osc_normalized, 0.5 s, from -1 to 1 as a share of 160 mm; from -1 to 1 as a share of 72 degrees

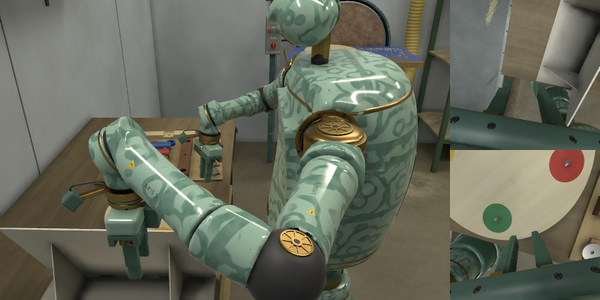R 341 -250 96, 13 8 -99, 51 -86 0, 24. L 380 371 296, -1 0 -100, 1 -100 0, 44. Base. Camera 194 898 769, 6 -89 -45, -100 -6 -2

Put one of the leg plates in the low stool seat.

[0.026, -0.872, -0.039, -0.026, 0.037, 0.016, -0.04, 0.000, 0.000, 0.000, 0.000, 0.000, 0.000, 0.20, 0.000, 0.000, 0.000]
